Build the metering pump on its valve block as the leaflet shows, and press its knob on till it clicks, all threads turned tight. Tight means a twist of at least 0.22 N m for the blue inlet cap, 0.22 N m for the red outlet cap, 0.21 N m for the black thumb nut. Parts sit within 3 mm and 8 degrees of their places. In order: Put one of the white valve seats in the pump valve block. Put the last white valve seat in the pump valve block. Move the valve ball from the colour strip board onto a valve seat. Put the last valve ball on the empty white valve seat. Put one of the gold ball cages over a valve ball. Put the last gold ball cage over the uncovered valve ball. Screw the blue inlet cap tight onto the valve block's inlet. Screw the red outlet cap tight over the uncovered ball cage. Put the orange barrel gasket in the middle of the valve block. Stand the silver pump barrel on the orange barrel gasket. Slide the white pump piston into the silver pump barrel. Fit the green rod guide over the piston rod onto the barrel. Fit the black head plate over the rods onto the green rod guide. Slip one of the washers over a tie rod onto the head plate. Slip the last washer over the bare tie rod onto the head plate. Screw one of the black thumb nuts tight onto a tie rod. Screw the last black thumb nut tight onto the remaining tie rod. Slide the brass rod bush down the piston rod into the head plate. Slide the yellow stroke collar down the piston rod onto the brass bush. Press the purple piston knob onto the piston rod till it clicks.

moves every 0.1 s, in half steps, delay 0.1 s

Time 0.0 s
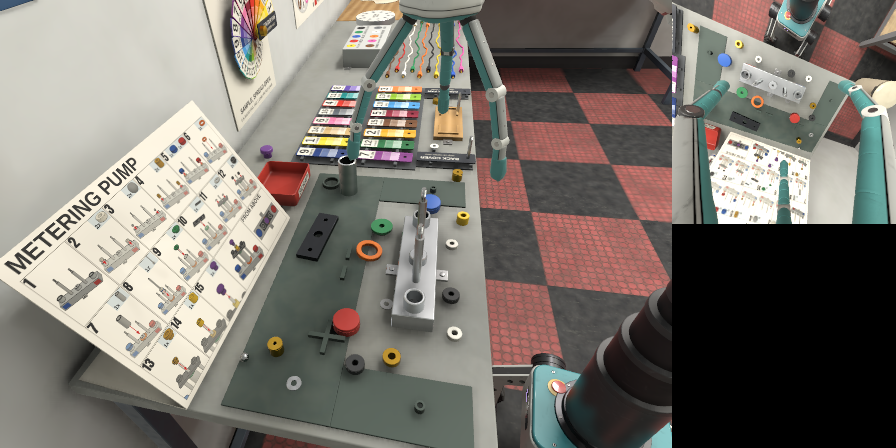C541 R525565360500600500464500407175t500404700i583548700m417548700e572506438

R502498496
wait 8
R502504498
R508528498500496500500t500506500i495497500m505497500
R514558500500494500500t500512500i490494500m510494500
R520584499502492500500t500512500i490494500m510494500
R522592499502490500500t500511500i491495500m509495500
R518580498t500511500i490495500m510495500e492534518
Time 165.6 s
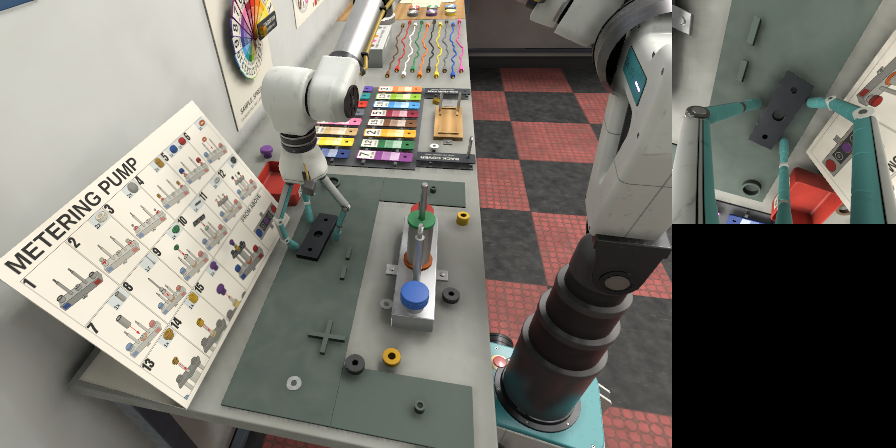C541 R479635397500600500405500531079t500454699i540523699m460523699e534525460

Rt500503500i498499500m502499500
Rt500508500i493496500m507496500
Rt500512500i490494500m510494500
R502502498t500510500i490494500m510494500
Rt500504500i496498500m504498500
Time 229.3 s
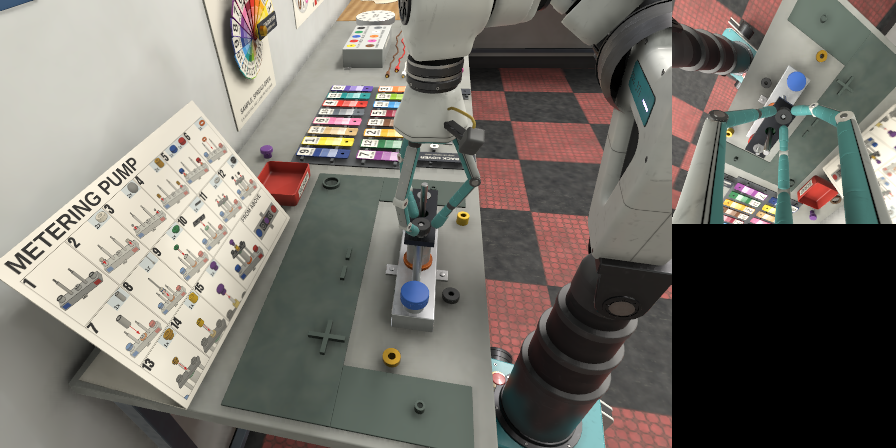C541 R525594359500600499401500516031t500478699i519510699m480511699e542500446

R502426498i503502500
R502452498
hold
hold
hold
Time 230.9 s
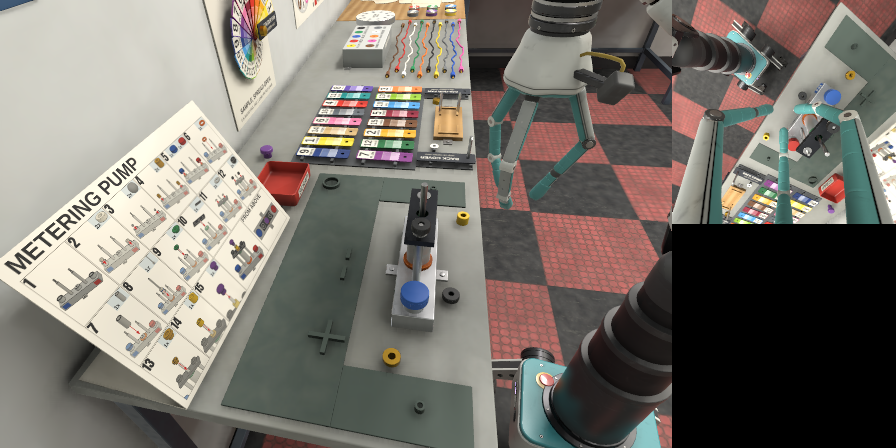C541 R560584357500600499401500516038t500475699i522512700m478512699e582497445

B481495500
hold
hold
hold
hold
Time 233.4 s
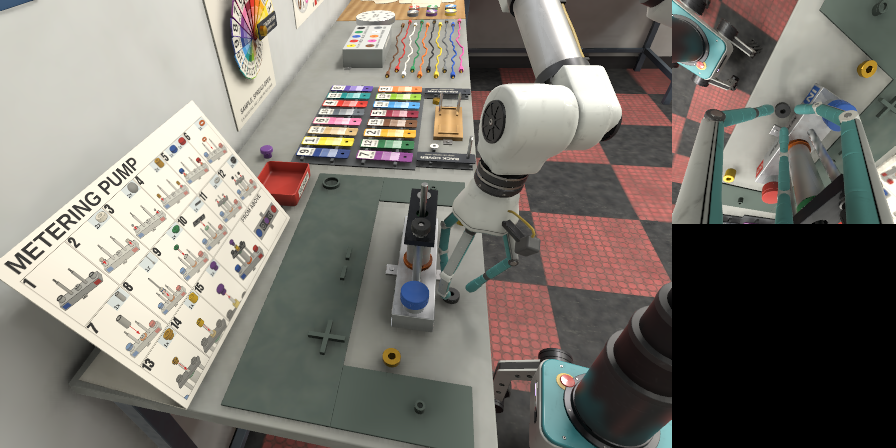C541 R539629355487599503403487519037t500476699i521513700m479512699e569518433

hold
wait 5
R502498500
hold
hold
R500498498
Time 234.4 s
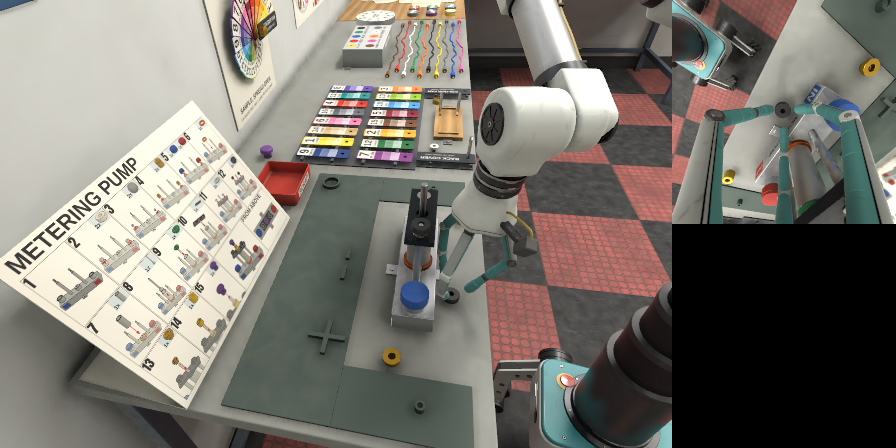C541 R539629355487599503403486519037t500476699i521513700m479512699e569518434

hold
hold
R500518496
R500534494500500502500
R500540494
R500530496
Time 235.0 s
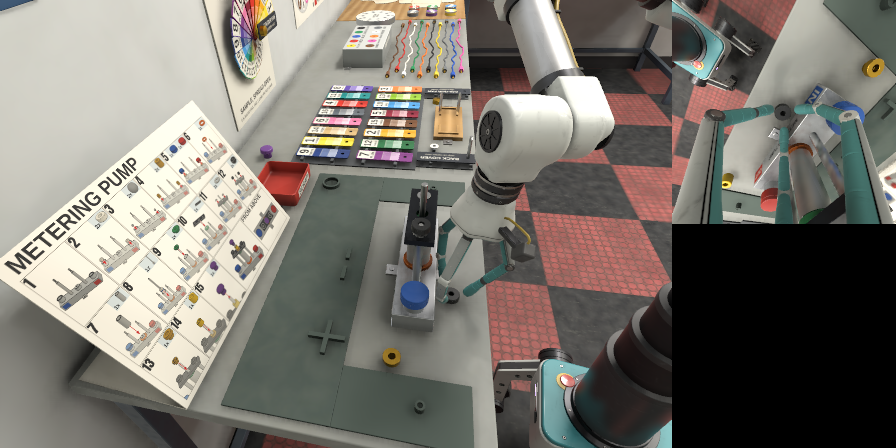C541 R539633355486599503403486519037t500476699i521513700m479512699e568521433

R502516498
R502506498
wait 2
Rt500503500i498498500m502499500
Rt500505500i496497500m504498500
Ri496497500
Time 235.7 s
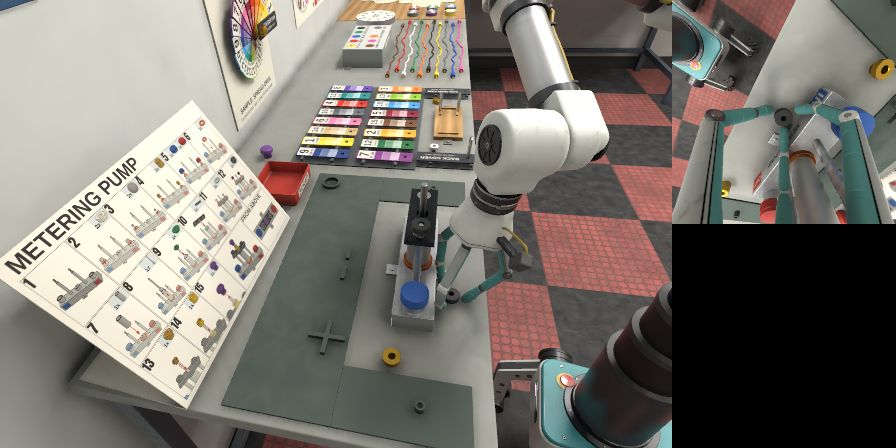C541 R539636355486599503403486519036t500476699i521513700m479512699e567523433

Rt500505500i496498500m504498500
Rt500505500i496498500m503498500
Rt500505500i496498500m504498500
Rt500502499i498498499m502498499
Rt500505498i493495497m507495497
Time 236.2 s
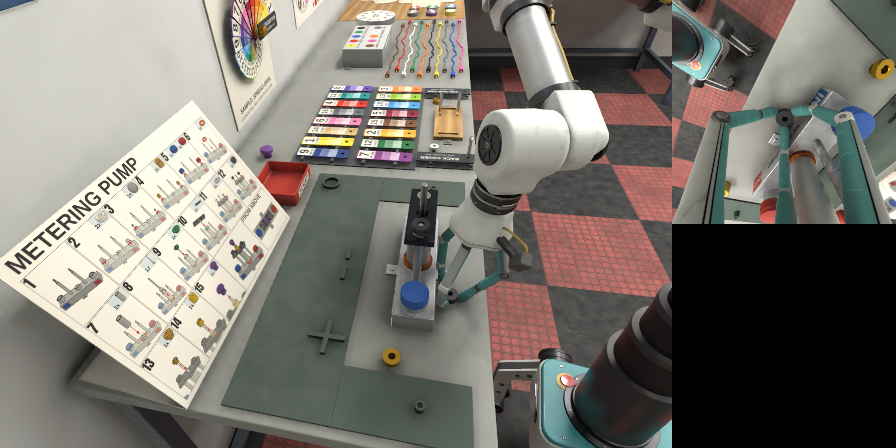C541 R539636355486599503403486519025t500483700i516510700m483510700e567523433

Rt500508497i489493496m511493496
hold
Rm510495497
hold
hold
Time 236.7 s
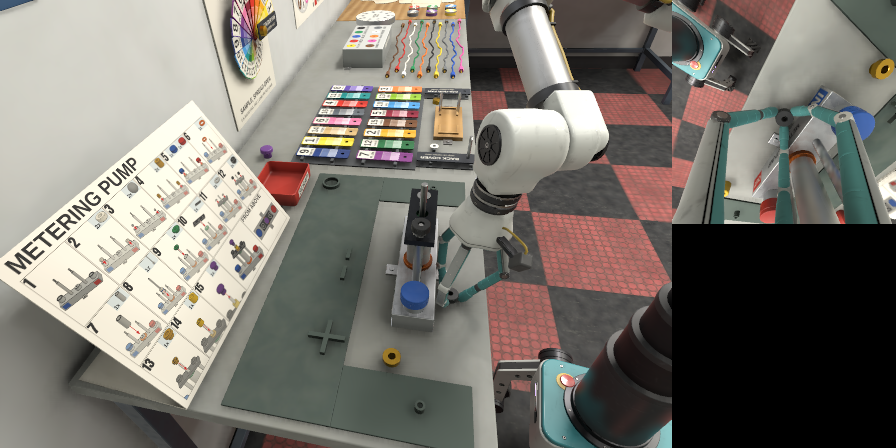C541 R539636355486599503403486519023t500483699i515509699m484510699e567523433

R502480498e506486502
R502458498t500505499i493496498m506496498e512472502
R502428498500498500500e522454510
R502408496
R500388498
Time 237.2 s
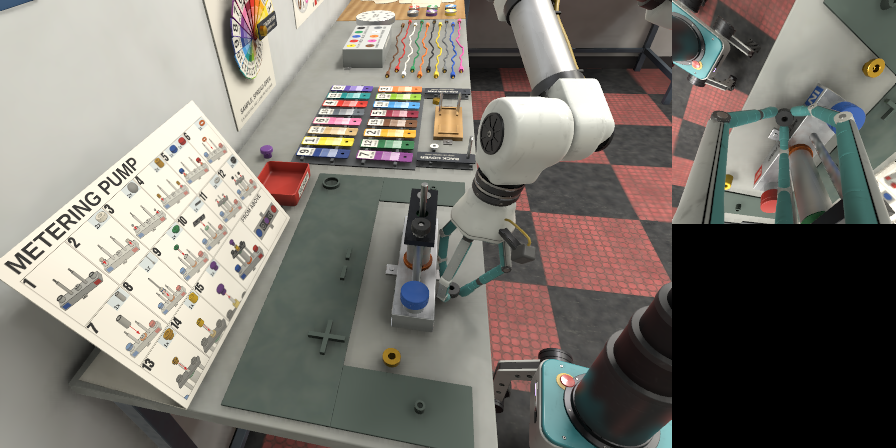C541 R539629355486599503403486519023t500483699i516509699m484509699e570516434

R500376498
R500370498
R502368498500498500500e540442515
R500370502e542442513
R498372510e540450515
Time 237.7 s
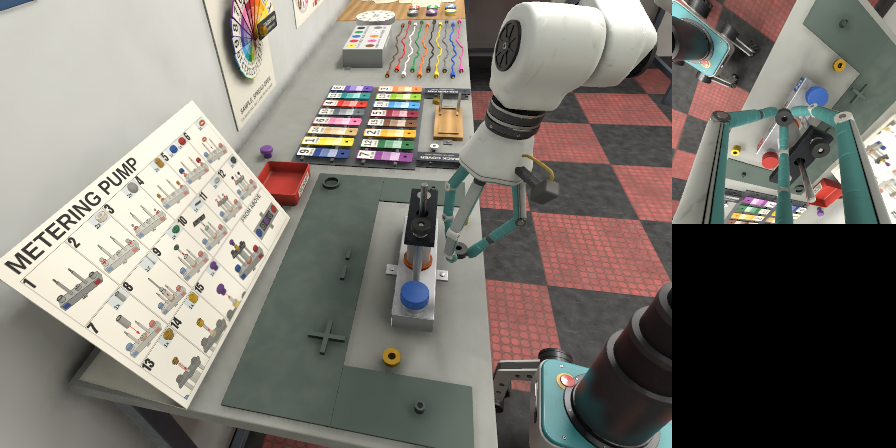C541 R539606355486599502403485518023t500483699i516509699m484509699e576507437

R489388536502498498500e541466533
R479408564
R470436591
R466456601500498500500
R468472595
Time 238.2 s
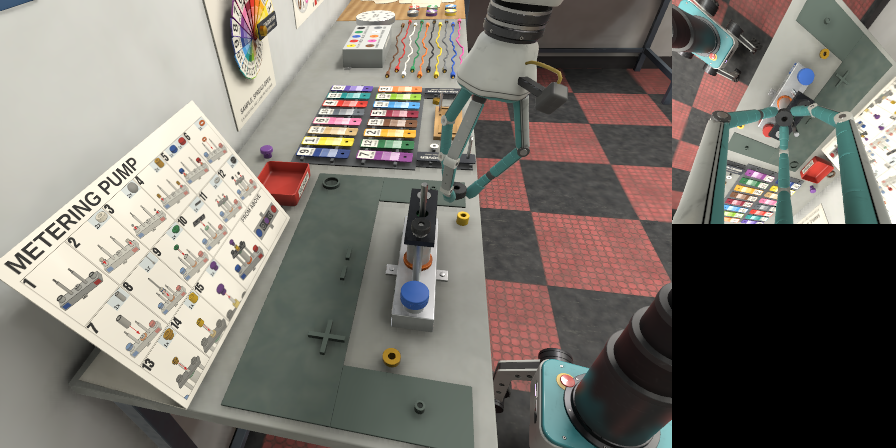C541 R535583366486599502402486517023t500483699i516509699m484509699e587500448

R474482581
R481498554
R487512530
R492520512
R494516504
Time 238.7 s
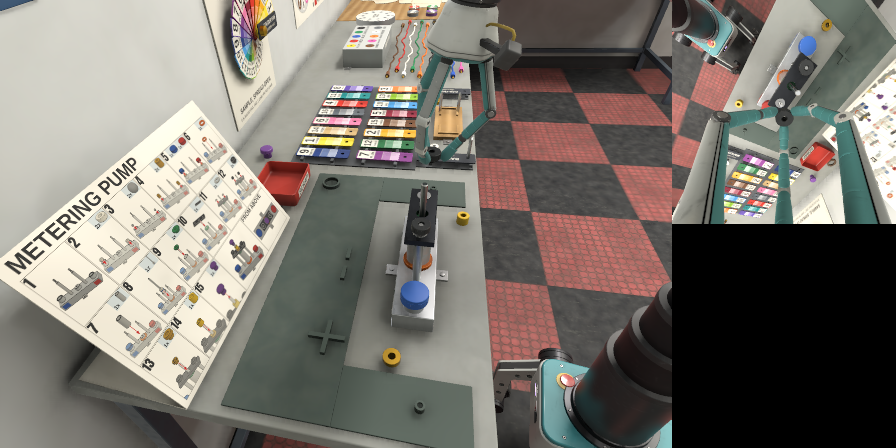C541 R531582380486599502402486516023t500483699i516509699m484509699e590503455

R498510500
hold
hold
hold
R502520498e500504504
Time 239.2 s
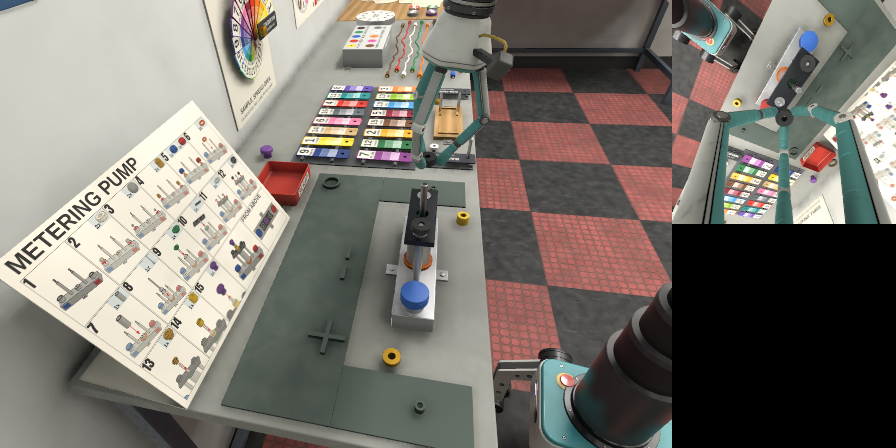C541 R530584381486599502402486516023t500483699i516509699m484509699e589505456

R502542498
R502556498
R502554498
R500542498
R502532498
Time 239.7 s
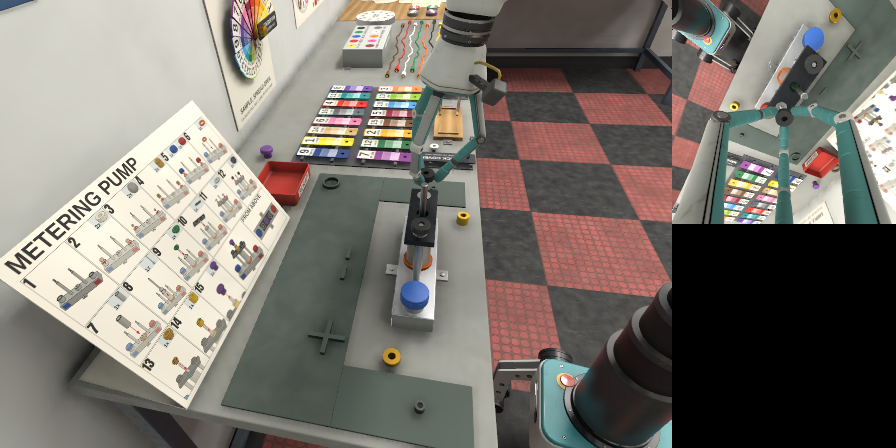C541 R530593381486599502402486516023t500483699i516509699m484509699e588507456

R502526498
R502522496500502502500t500506498i494496498m507497498
R500514496500512502500
R500506496500524500500
R500500496500536500500
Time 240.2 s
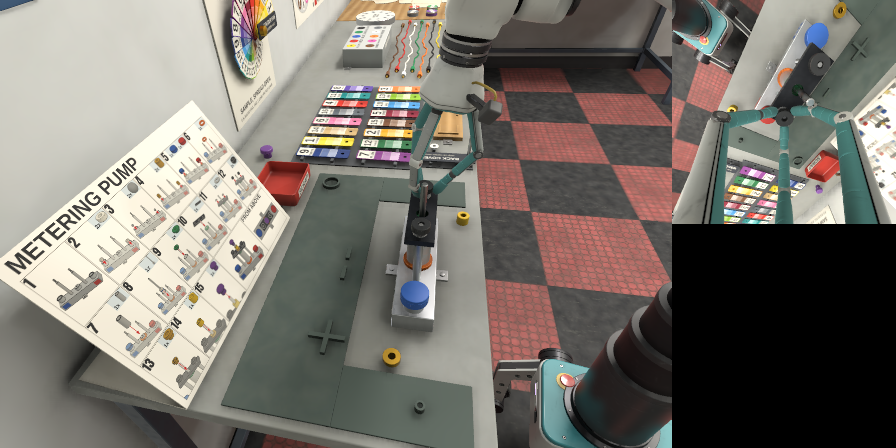C541 R530598381485599503403485519023t500483699i516509699m484510699e586510457

R500500494500542500500t500506498i492496497m507495498e496486482
R500500494500546500500
R500500494500548500500t500507498i490495497m508494498
R500500496500550500500m509494497
R500498496500546500500t500508498m510493497
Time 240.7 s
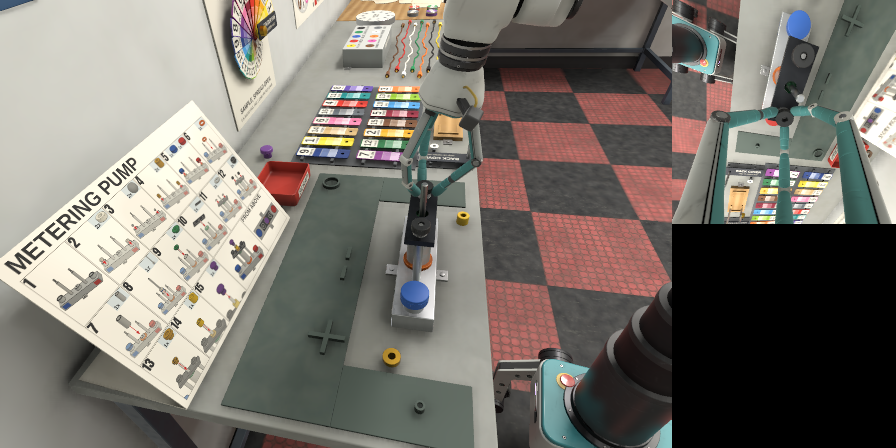C541 R530598381488599507415486551023t500483699i516509699m484510699e585506452

R500498496500534500500i490495497
hold
Rt500506498i491496497m508494497
hold
hold
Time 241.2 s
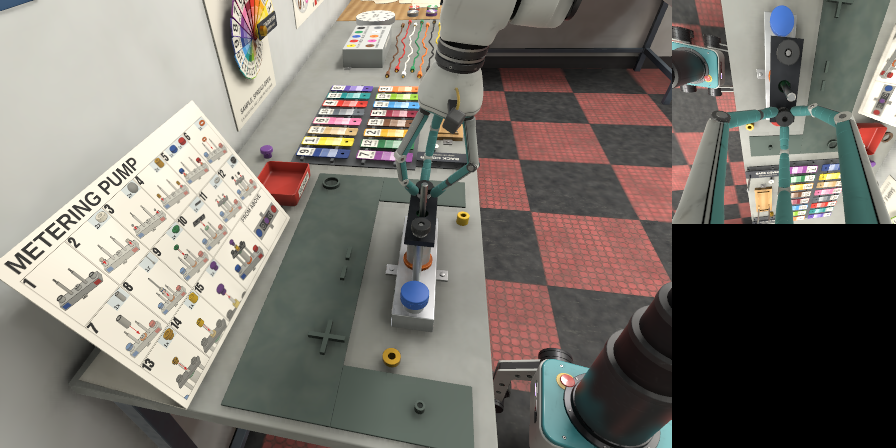C541 R530598381489599509423486563023t500483699i516509699m484510699e585505450

R500500498t500503500i496498499m504497499
R498500500500500498500t500501500i500500501m501500500
R496500500496502494500t500499500i501500500m499501500
R496498500490506488500t500499500i501501500m499501500
R496498502486508484500t500498500i502501500m498501500e498518514
R492498506486508484500t500498500i503502500m498501500
R474498523490506488500t500494500i504503500m496502500
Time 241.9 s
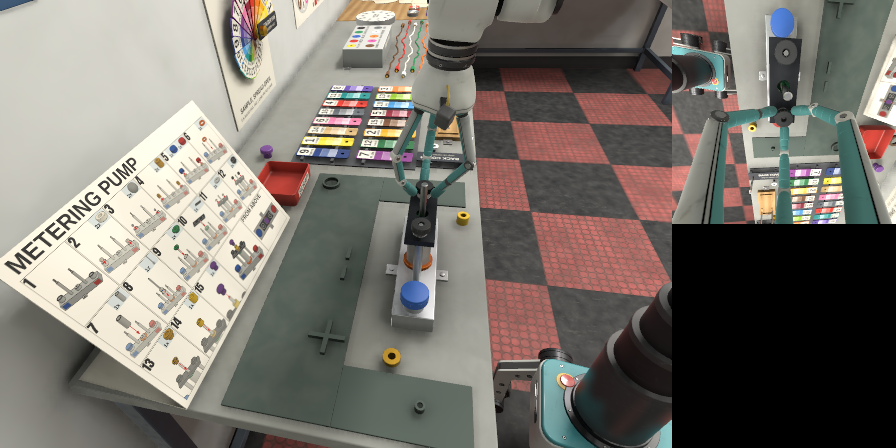C541 R529598381496600503425495565028t500480699i518510700m482511699e584508452

R455498531t500494500
R454498499t500496500
R469498453t500504499m499500500
R514500426t500513498i501500500e477490456
R559500433t500510498e500478478
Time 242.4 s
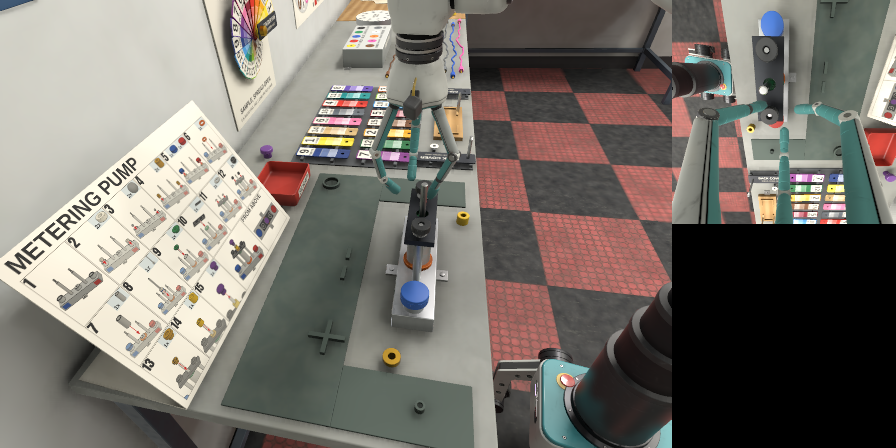C541 R523598382500600499426501567042t500467700i521513700m479513700e582511451

R590498482t500502500
R591498532m500494500
R554498573m495480500
R502498584m500481498
R441500561m500496499
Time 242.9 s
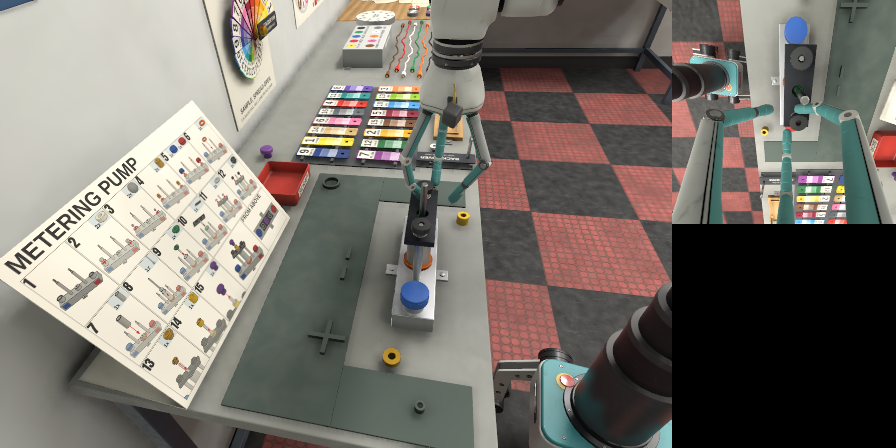C541 R536598381499600500426499567043t500475699i532509701m478513700e588508457

R408502524i485508499m500501500e470520479
R421500468i481507498
R456498419i496501499
R500498404t500512498i501500500
R550502427t500513497
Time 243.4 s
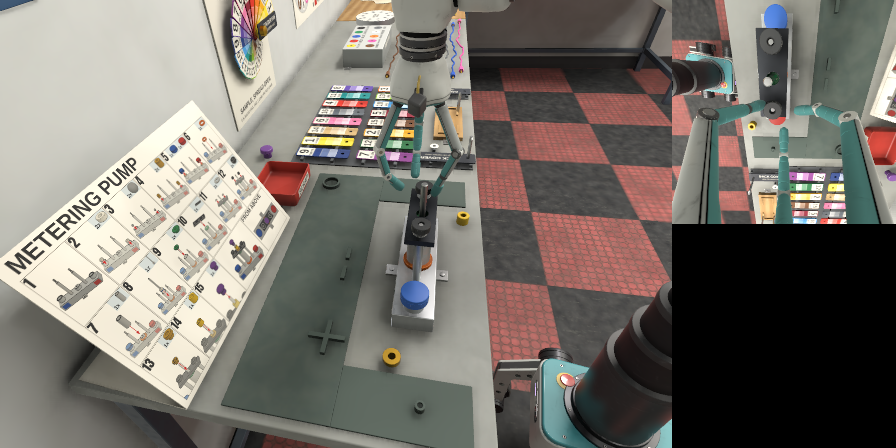C541 R524598381500600500426500567039t500471700i520513699m478512699e580510449

R586498482t500502499e531478525
R591496534t500499500e553482559
R554498575t500498501m497479499
R502496586m502480498
R441498561m501497499
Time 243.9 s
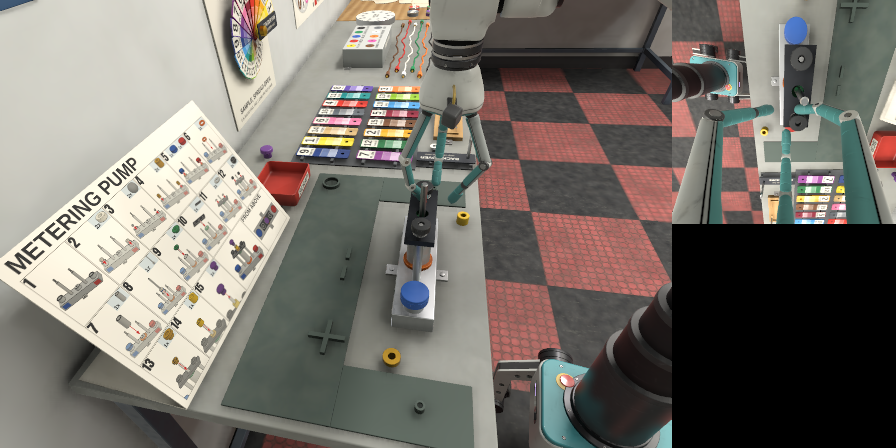C541 R536598380499600500425499567041t500475699i526512700m477514700e586507455

R410500524i485508498m500501500
R423502468i482505498m500503501
R456498419i497500500e448498427
R500498402t500512498i501499500
R548502425t500513498
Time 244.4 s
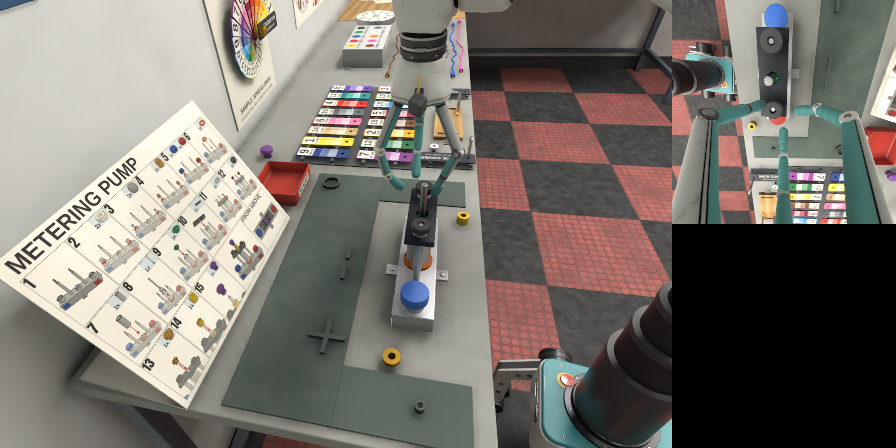C541 R524598381500600499425501567040t500471700i520513699m478512700e580510448

R588498480t500502500i502500500
R591498534t500499500m501493499
R554498575m498479499
R502498586m502479498e537516561
R441498561m501496500e502520520
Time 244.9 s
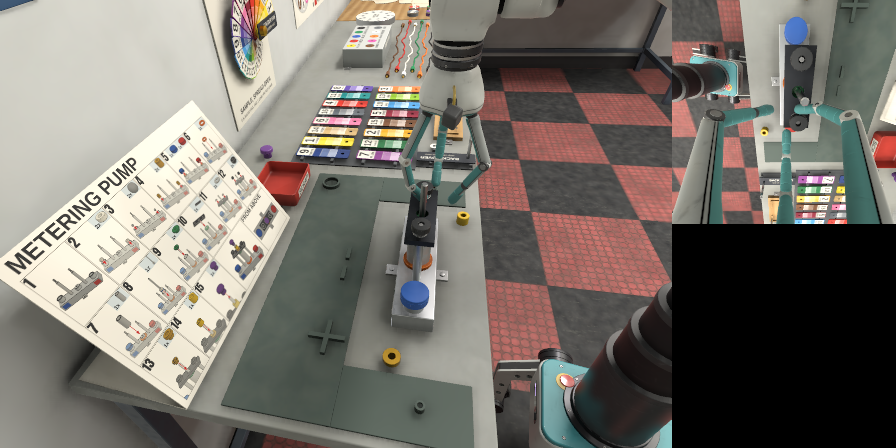C541 R536598381499600500425499567042t500475699i531509700m478513699e587508457

R410502524i486508499m500501500e472518479
R423500468i481506498
R456498419i496500500m499502500
R500498404i501500500
R548502427t500513498
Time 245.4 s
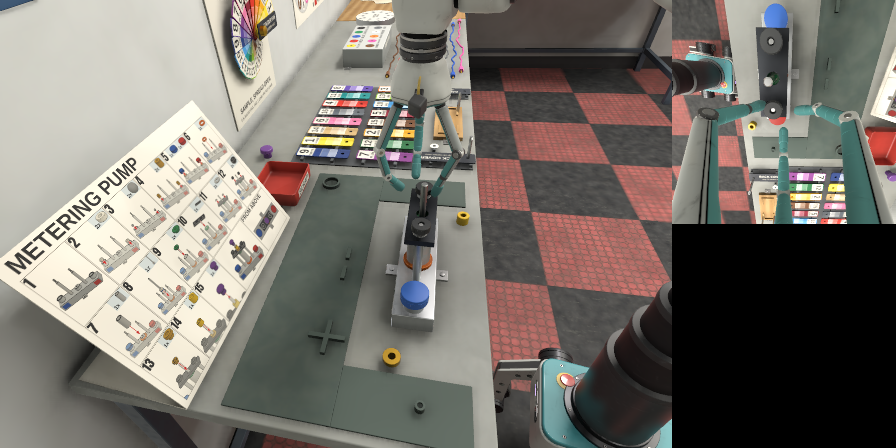C541 R525598383500600499425501567042t500465701i519513699m478512699e582510452

R586498482t500502500
R591496534m502493499e551486561
R554498575t500498500m501483499e554500573
R506496582m505486498e539510559
R467500539t500499500m500496500e502514514
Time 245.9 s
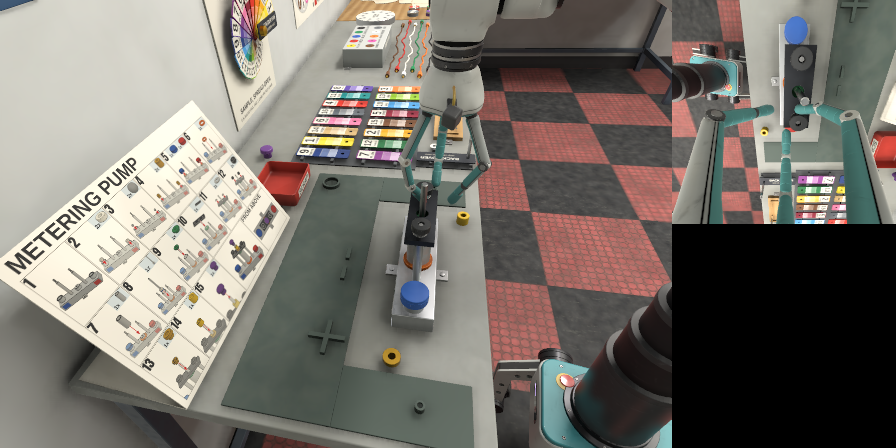C541 R536598381499600500426499567043t500475699i532509700m480515699e588508457

R456502491i485507499m498498500
R469500467i480506499m498500501
Ri492500499
Ri499500500
Ri503500500
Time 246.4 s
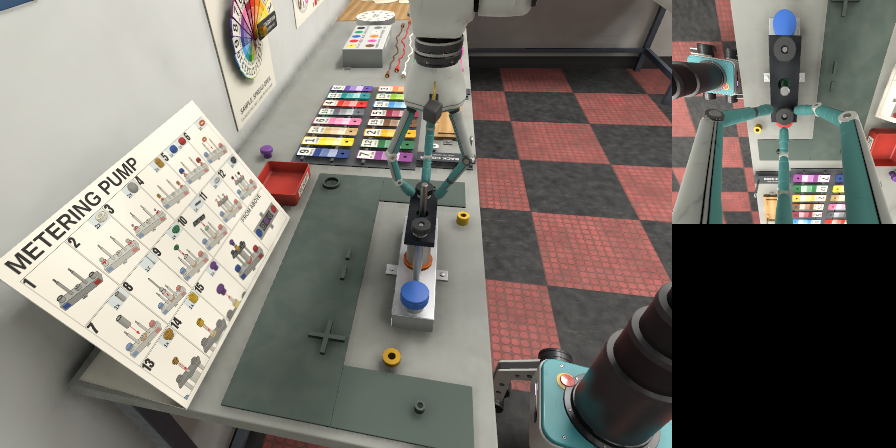C541 R530599381500600500426500567036t500475699i519513699m478513699e584509453

hold
hold
R476498519
R457498531
R452500501
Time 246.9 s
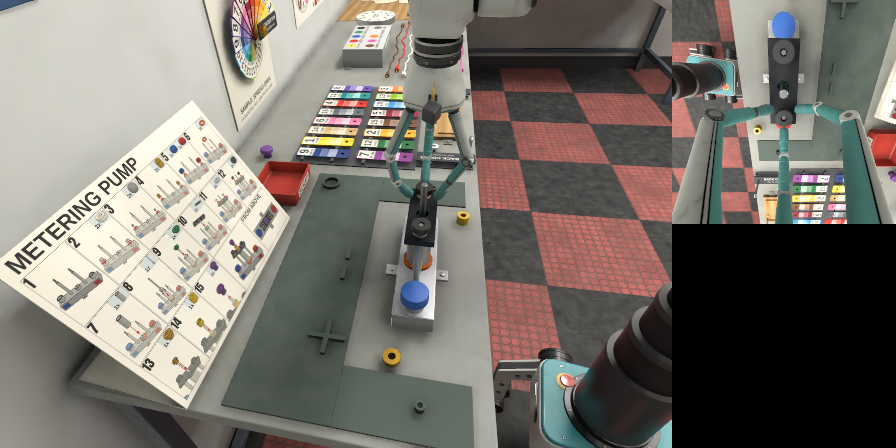C541 R529599382500600500426500567038t500475699i522513699m478513700e584509453

R469500453e469502457
R513502428t500513498
R559500433t500510498
R590498482t500502500
R589498534t500499500m500493499
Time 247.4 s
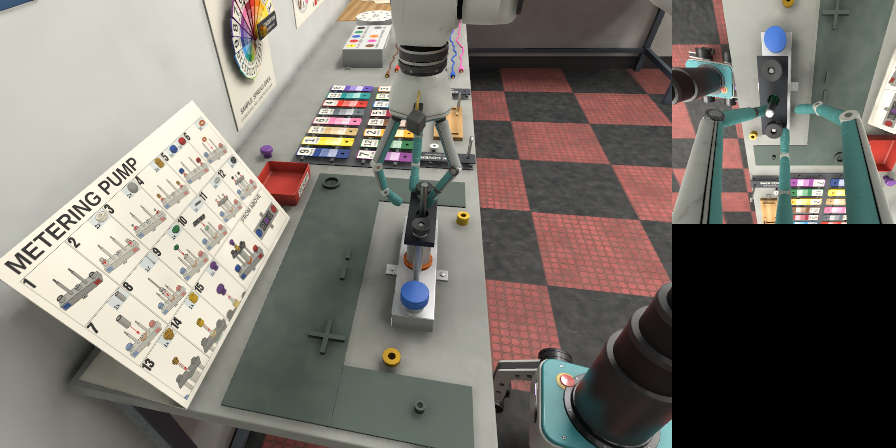C541 R526599376500600500426500567040t500476699i522513699m479520700e580509448

R554498573m496480499e554500573
R500496584m501483498
R441498561m500497500
R410500524t500499501i485507499m500501501
R423500468i482504498
